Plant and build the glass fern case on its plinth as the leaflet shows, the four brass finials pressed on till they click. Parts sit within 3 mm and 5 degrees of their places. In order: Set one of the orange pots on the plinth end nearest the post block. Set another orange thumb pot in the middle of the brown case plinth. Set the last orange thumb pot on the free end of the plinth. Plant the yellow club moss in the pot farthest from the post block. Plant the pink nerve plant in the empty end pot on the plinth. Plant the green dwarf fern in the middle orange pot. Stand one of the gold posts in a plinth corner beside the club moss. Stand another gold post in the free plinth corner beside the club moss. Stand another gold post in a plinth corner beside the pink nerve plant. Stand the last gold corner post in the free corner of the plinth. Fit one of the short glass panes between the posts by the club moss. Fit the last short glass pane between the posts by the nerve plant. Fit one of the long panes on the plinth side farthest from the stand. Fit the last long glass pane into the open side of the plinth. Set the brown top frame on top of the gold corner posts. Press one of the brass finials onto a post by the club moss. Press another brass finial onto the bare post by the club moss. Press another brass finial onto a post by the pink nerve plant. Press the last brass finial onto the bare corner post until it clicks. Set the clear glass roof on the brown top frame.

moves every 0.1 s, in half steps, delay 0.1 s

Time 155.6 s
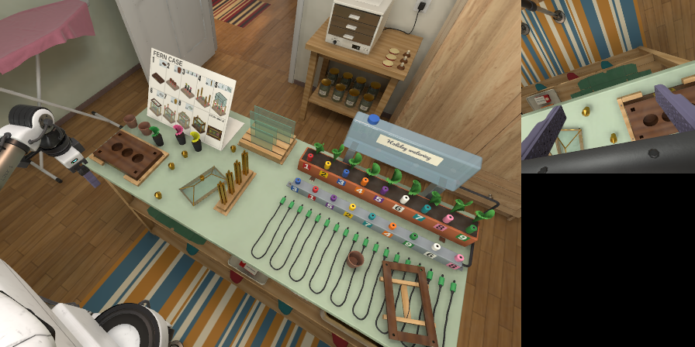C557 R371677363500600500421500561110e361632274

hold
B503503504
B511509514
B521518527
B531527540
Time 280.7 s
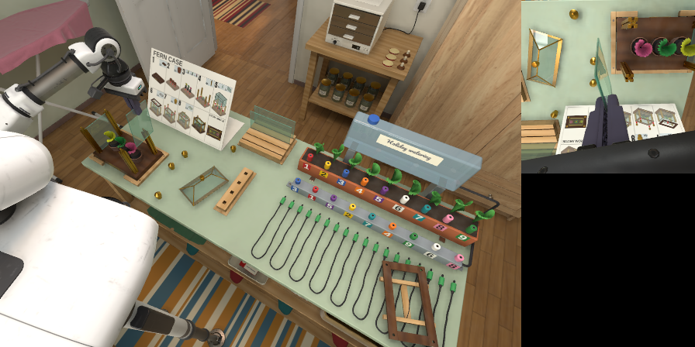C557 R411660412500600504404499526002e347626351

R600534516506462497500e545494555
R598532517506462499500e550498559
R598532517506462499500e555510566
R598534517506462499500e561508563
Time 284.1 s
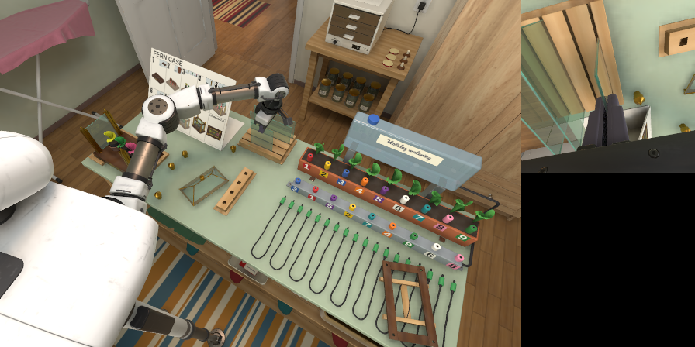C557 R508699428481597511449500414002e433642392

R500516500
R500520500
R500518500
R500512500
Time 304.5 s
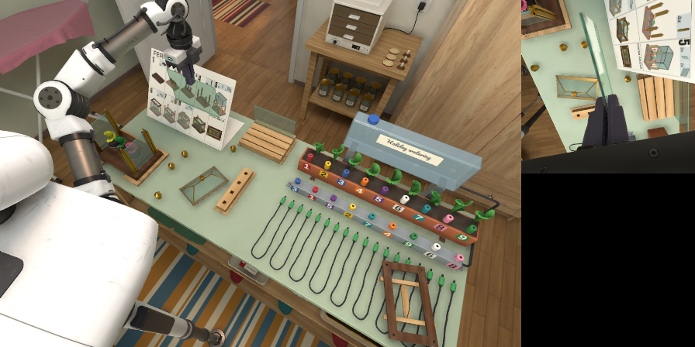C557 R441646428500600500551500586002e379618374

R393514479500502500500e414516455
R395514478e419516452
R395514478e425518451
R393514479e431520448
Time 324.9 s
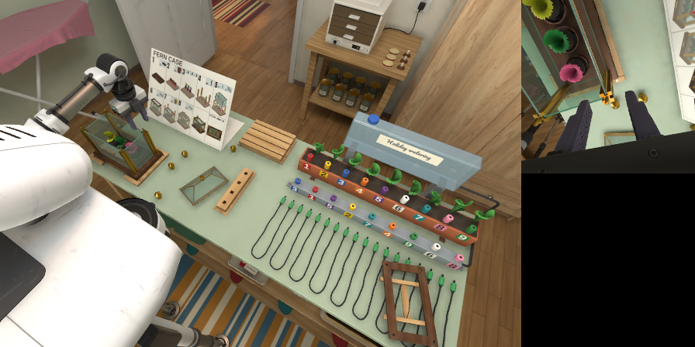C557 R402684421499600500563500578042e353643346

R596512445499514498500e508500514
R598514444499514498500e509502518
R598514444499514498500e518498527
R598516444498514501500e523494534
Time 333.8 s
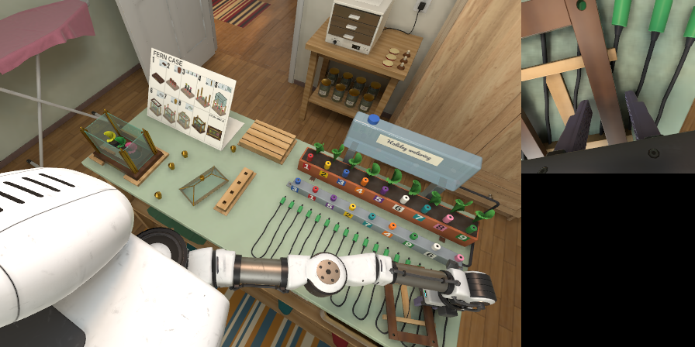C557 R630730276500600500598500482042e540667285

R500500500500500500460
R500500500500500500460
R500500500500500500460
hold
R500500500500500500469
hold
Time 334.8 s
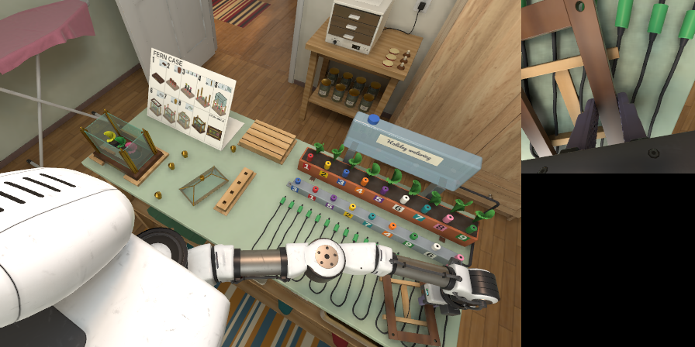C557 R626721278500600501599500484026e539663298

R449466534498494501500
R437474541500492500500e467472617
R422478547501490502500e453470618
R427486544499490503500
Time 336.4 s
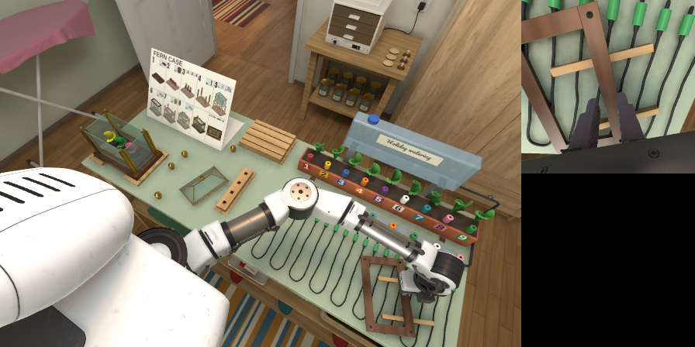C557 R613717282512599498598488485036e529658330

hold
hold
hold
R502510499
R504522500503500501500
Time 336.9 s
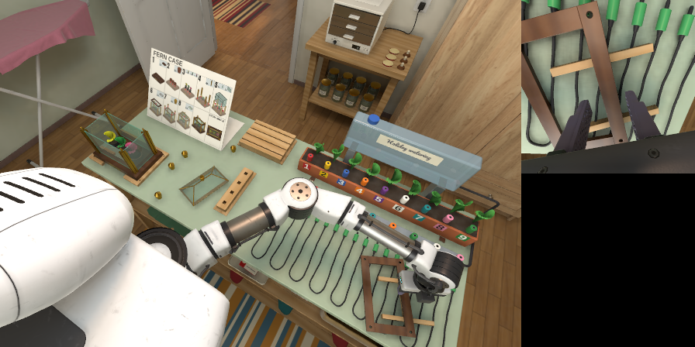C557 R613718282512599498598488485042e529658330

R504538500
R506546500e502520495
R504542500e501518497
R504530499e504510494
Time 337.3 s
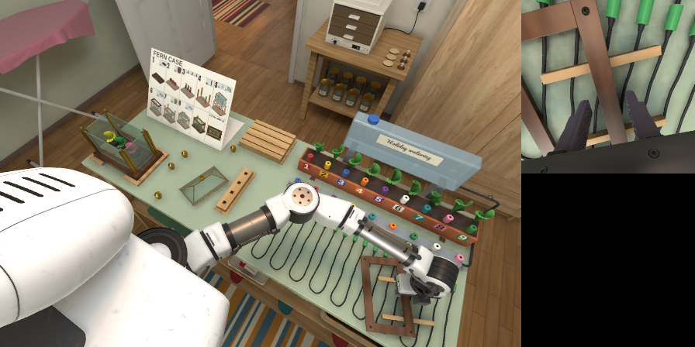C557 R615726282512599499598488485042e530662329

R502518499
hold
hold
hold
hold
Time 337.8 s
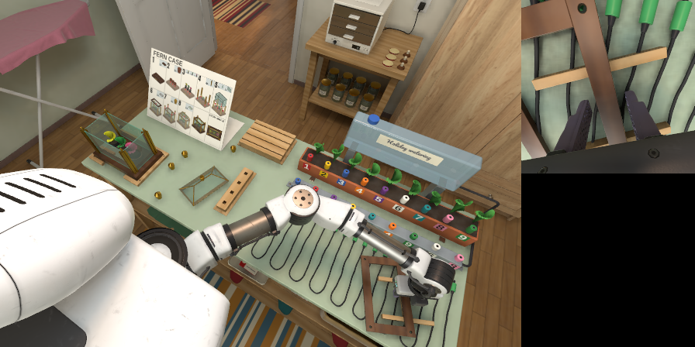C557 R615728282512599499598488485042e530663328

hold
R499500498
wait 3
R500500500500500500460
R500500500500500500460
R500500500500500500460
hold
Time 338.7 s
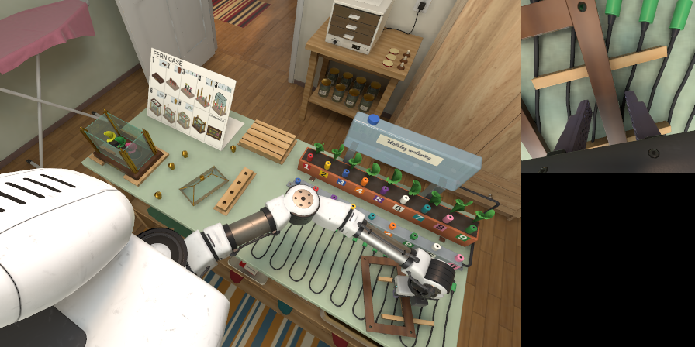C557 R615728282512599499598488485034e530663328

R500500500500500500473
hold
R500482500
R498450501
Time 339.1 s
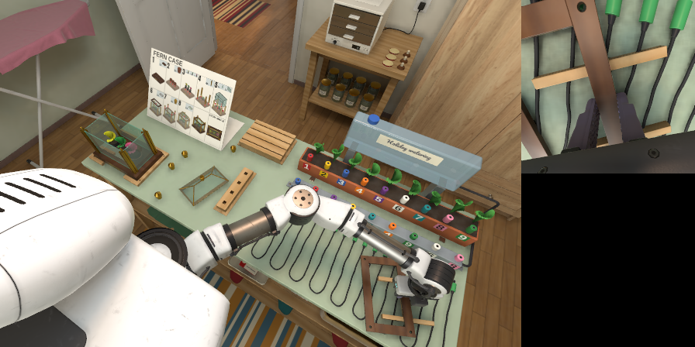C557 R615728282512599499598488485023e530662328

R484426509500498500500
R462418524500496500500e473452541
R439434542501492502500e456454563
R422456553499488503500e444468576
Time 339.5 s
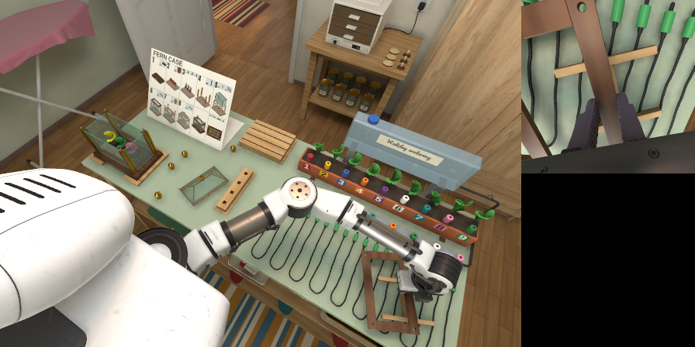C557 R610713285512599499598488487023e524653336

R412476559499486503500e434480583
R408484561499488503500e430482578
R406486562500488504500e422482574
R406486562500486504500e423484566
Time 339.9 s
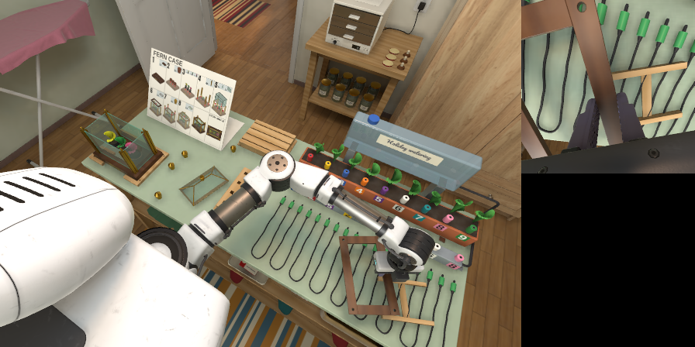C557 R591708297512599500599488496023e509649353

R408486561501486502500e417484561
R408486561501486502500e413486557
R406486562499488503500e409488552
R406486562500488504500e405490547
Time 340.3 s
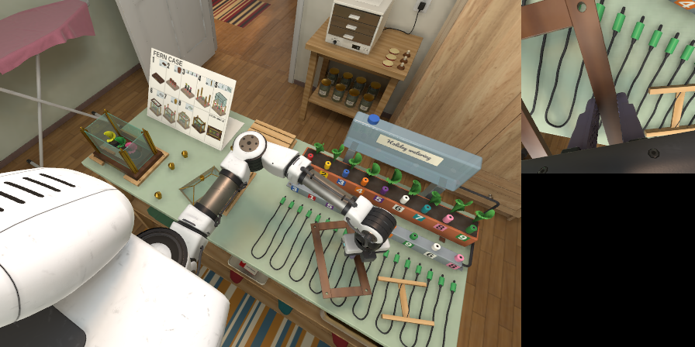C557 R571705310511599501599489506023e490646366

R406486562500486504500e402488540
R408486561499486503500e396492536
R408486561499486503500e392496531
R406486562499486503500e388494521
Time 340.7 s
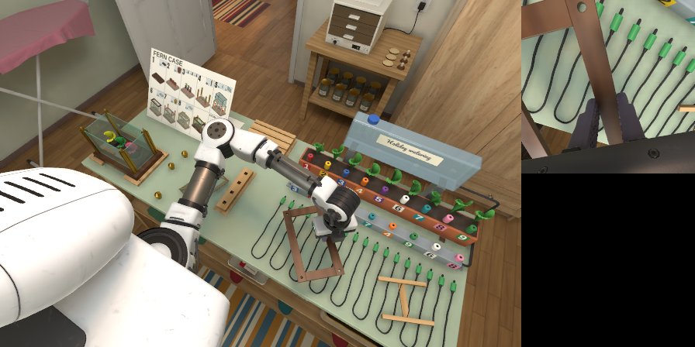C557 R552702323509600502598491515023e468645373

R406486562499488503500
R408486561501488502500
R407486559501486502500e385500499
R408486561500486504500e387500492
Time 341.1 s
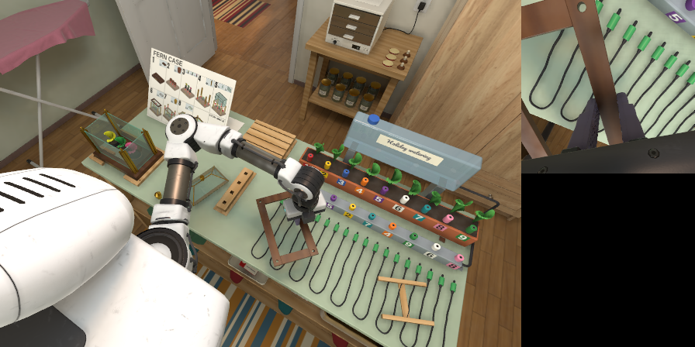C557 R529698337508600503596492526023e443645375

R408484561499486503500e386506484
R408484561499488503500e385510477
R408486561499488503500e389510469
R407486559499488503500e394514463
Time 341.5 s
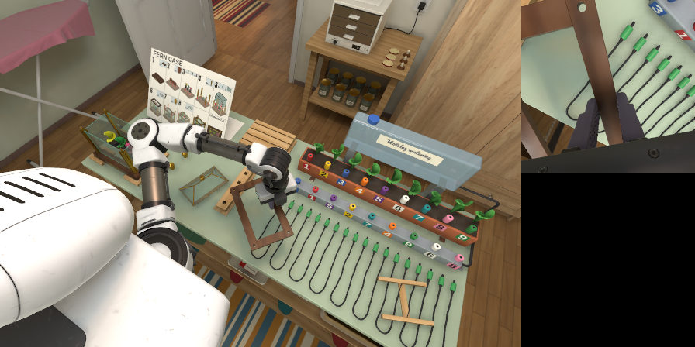C557 R510695350507600502593493535023e418647370

R407486559501486502500e400514456
R408486561501486502500e407512451
R410486560499486503500e415512450
R409484558499486503500e423510447
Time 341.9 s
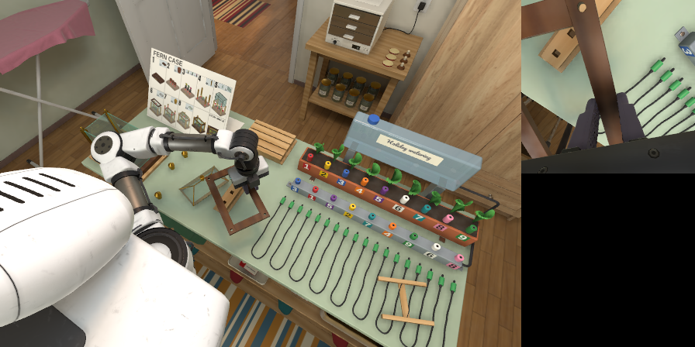C557 R490692363505600503590494544023e398650360

R407484559499488503500e431510446
R407486559501488502500e434492438
R408486561501486502500e442474435
R408484561501486502500e450480440
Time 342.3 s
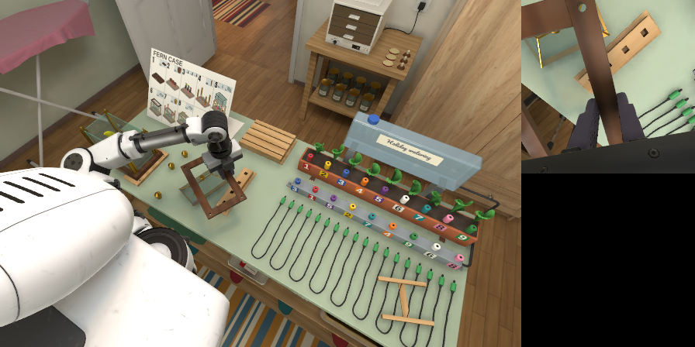C557 R470689375504600503585495553023e383649347

R410484560499488503500e460500454
R410486560499488503500e469484454
R407486559499486503500e474466452
R407484559501486502500e479474459
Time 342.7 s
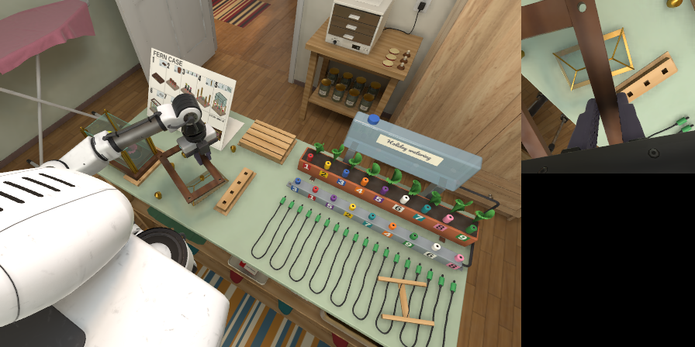C557 R453686387503600502580496559023e376645336

R407484559501486502500e484492472
R408486561499486503500e489500483
R410488560499486503500e494500490
R410490560501488502500e495502493
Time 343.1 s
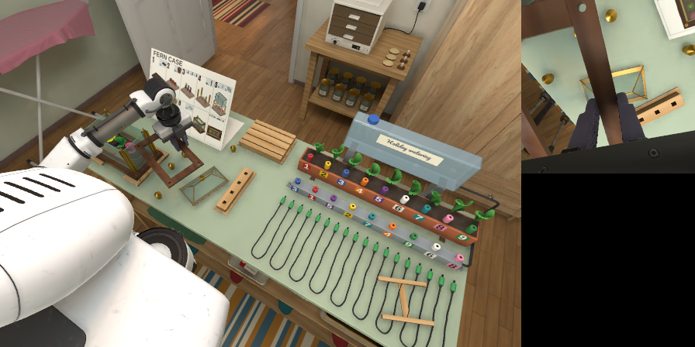C557 R433683399502600502574497567023e373645332

R407494559501488502500e499498498
R407498559499486503500e501502504
R408500561499486503500e507502512
R411500562501488502500e511498517
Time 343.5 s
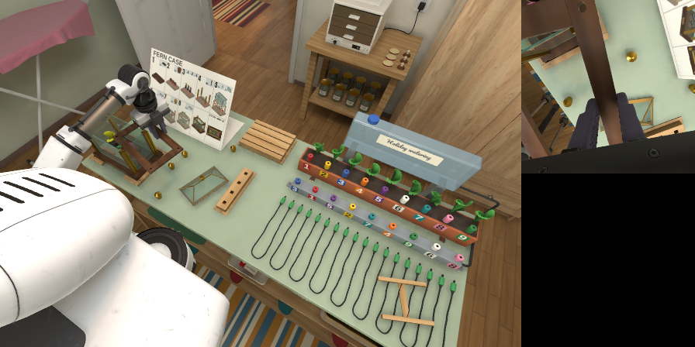C557 R411682413501600501566499575023e374645333

R408500561501488502500e515496520
R408498561499486503500e521498530
R410500560499486503500e526500539
R413504561501486502500e532498541
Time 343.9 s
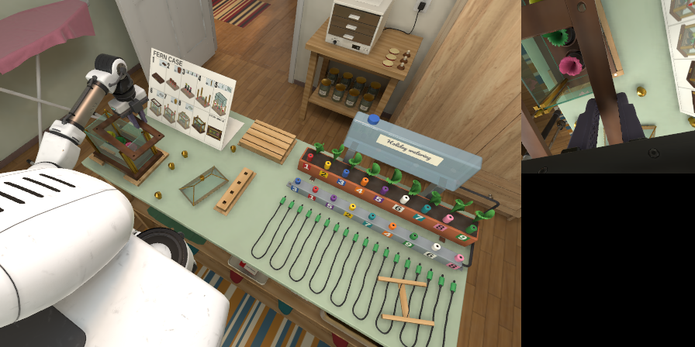C557 R394682424501600500560500580023e378645339

R420512554501488502500
R435516543501492502500
R460518529499494503500
R484510515
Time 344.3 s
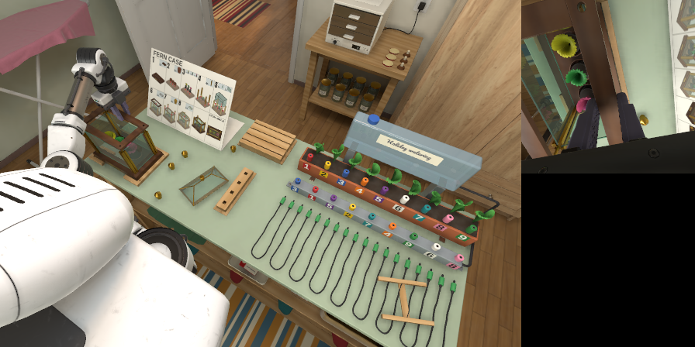C557 R378685434500600500553500585023e384646347

R500502504501500502500
hold
hold
R502504499
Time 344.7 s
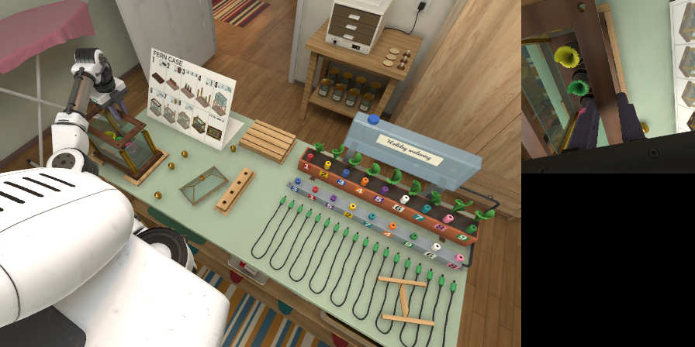C557 R377685435499600500553500585023e384646347

R501508497
R499516498
R499522498
R500526500
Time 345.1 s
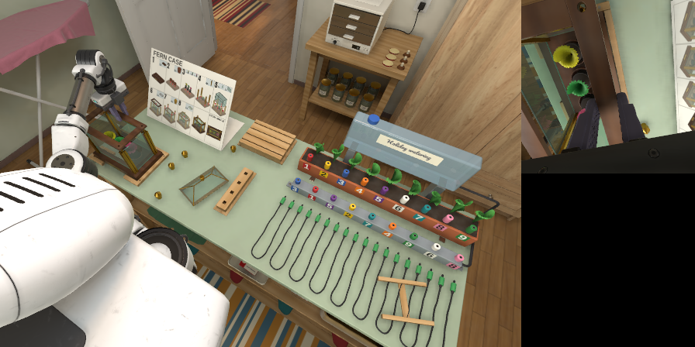C557 R377688435499600500553501585023e383648346

R500528500
hold
R500518500
hold
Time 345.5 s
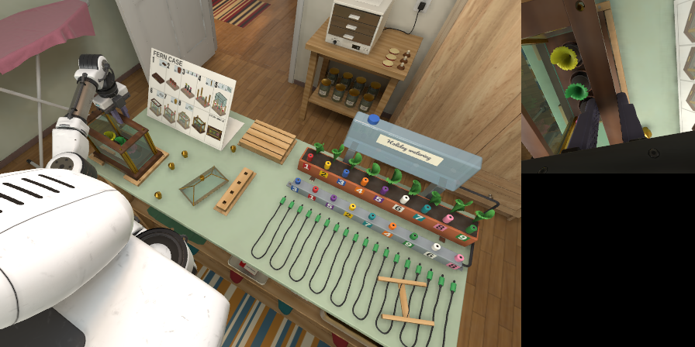C557 R377690435498600501553500585023e383649346

hold
R500506500
R501496502
R503484501
R503474501
R502480499e505484502
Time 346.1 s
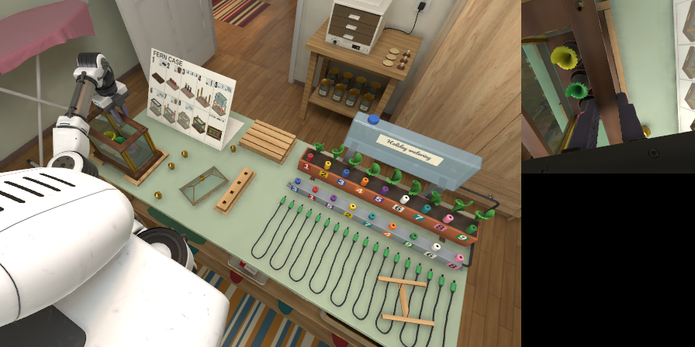C557 R377687435499600500553500585023e384648347

Re501488497
hold
hold
R499504498495498493500
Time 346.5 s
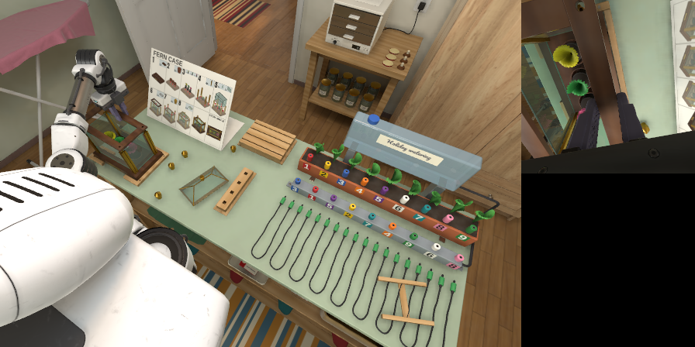C557 R377686435499600500553500585023e384646347

R499508498493498488500
R500516500494500491500
R500520500
R500522500
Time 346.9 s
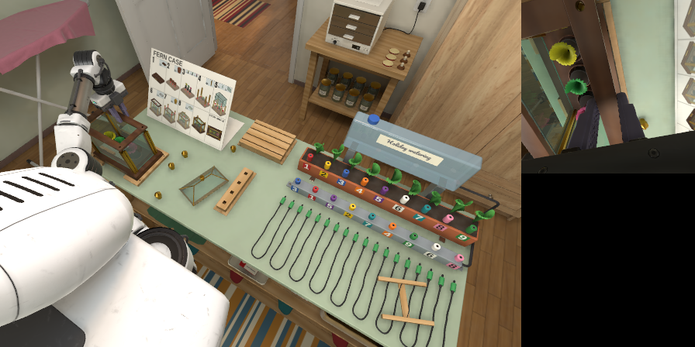C557 R377689435505600496553501585023e385649349

R500522500
R500514500
hold
hold
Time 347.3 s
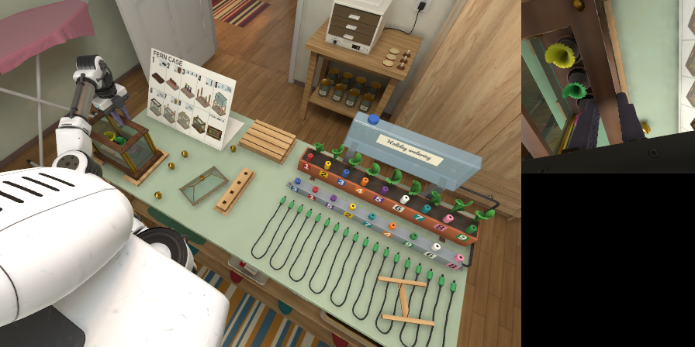C557 R377692435505600496553500585023e385650348

R500502500500500500515
hold
hold
hold
hold
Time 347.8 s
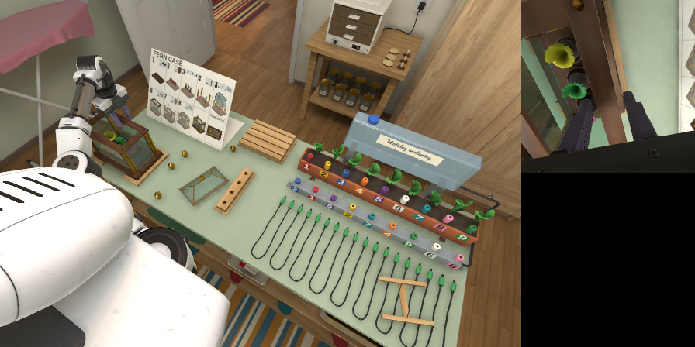C557 R377692435505600496553500585038e384650348

hold
R503482501
R504452500
R520430496501506502500
R546430490501514504500e504460488
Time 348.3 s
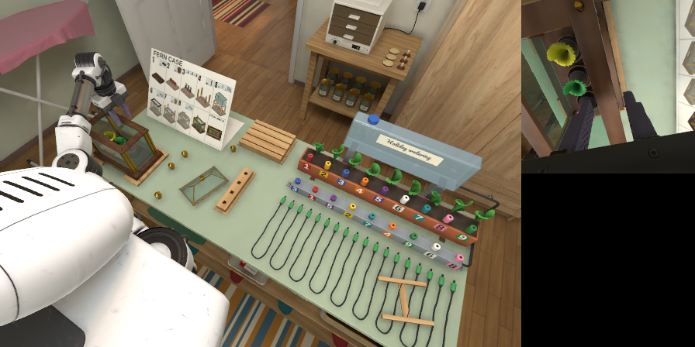C557 R378686435505600497553500585038e386646349

R574452485503520503500
R591484480504524505500
R600510481504526505500
R604520480504526505500e487506488
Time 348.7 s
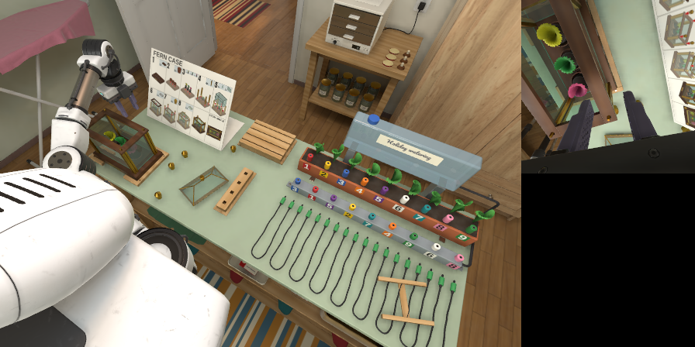C557 R394678431501600499565500576038e383644345

R605522482504528505500e495500493
R604520480506528504500
R604520480506526504500
R605520482506526504500
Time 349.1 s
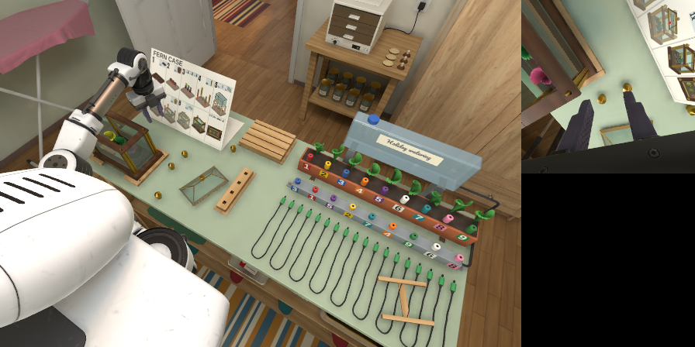C557 R416683427497600503579500561038e383645345

R605520482505528502500e513504516
R605520482505528502500e516502517
R602520480507526501500e523502525
R605520482507526501500e526506528
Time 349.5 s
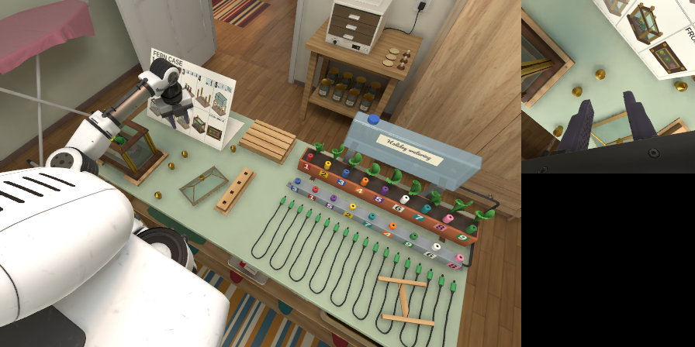C557 R438687423495600509590500544038e386646349

R605520482507528501500e532506532
R605520482508528503500e535506533
R605520482507528501500e539504534
R607520481507528501500e545504536
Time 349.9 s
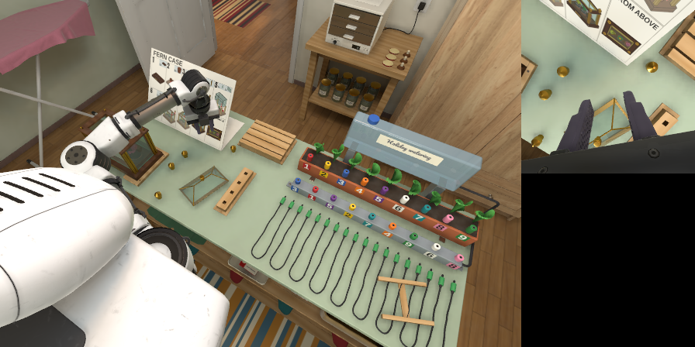C557 R461691419496599515597500525038e394646356

R605520482507526501500e547504535
R607520481508526499500e551506536
R605520482508528499500e553510535
R605520482506528500500e559506534
